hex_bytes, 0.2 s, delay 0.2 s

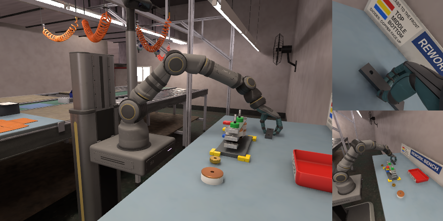R 432 246 823, 0 100 0, 88 0 -47, 21, tips 13 23 104, 17 56 105, 3 56 105. Base. Camera 258, 0 19 98, 100 0 0

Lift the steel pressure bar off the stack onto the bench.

800800800800800800B2A7FF7A380F80285180D80383480E800800800
